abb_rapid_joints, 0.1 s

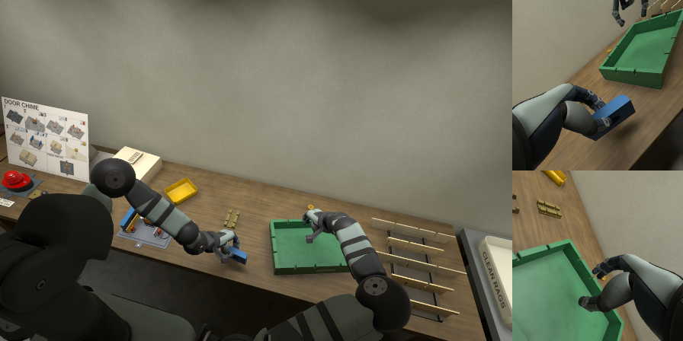R joints 133 52 24 93 20 -17 -74, 557 -334 153, 0 0 -100, 86 51 1, 45, tips 12 10 104, 20 68 105, 5 69 105, -8 34 55. L joints 123 -7 49 116 33 28 22, 425 -93 107, -5 -31 -95, -99 17 0, 16, tips 13 -26 104, 20 -54 105, 6 -54 105, -8 -34 52. Torso joints 781. Base. Camera 13 -242 972, 67 14 -72, 26 -97 5
T_ROB_R: MoveAbsJ [133.2,52.5,24.0,93.0,20.1,-17.3,-74.4], vmax, fine, tool0;
T_ROB_R: g_MoveTo 45.1;
T_ROB_R: Set_thumb [12.3,10.3,104.4];
T_ROB_R: Set_index [20.0,67.6,105.5];
T_ROB_R: Set_middle [5.3,68.5,105.1];
T_ROB_R: Set_ring [-8.2,34.3,55.3];
T_ROB_L: MoveAbsJ [123.1,-6.7,49.0,115.9,32.7,27.7,22.4], vmax, fine, tool0;
T_ROB_L: g_MoveTo 16.0;
T_ROB_L: Set_thumb [13.2,-25.5,104.2];
T_ROB_L: Set_index [20.3,-54.2,105.2];
T_ROB_L: Set_middle [6.1,-54.1,104.9];
T_ROB_L: Set_ring [-8.4,-34.0,51.7];
Set_torso [781.4];
Set_base [0.0,0.0,0.0];

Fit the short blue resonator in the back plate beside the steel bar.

T_ROB_R: MoveAbsJ [133.1,52.3,24.1,92.9,20.1,-17.3,-74.2], vmax, fine, tool0;
T_ROB_R: g_MoveTo 45.5;
T_ROB_R: Set_thumb [12.5,10.4,104.5];
T_ROB_R: Set_middle [5.3,67.7,105.6];
T_ROB_R: Set_ring [-8.2,34.3,55.4];
T_ROB_L: MoveAbsJ [127.8,2.1,47.8,119.7,25.9,23.3,10.1], vmax, fine, tool0;
T_ROB_L: g_MoveTo 1.2;
T_ROB_L: Set_thumb [15.1,-46.9,96.5];
T_ROB_L: Set_index [18.9,-44.6,101.5];
T_ROB_L: Set_middle [5.2,-43.6,100.4];
T_ROB_L: Set_ring [-8.4,-34.0,51.3];
Set_base [0.1,-0.1,0.0];
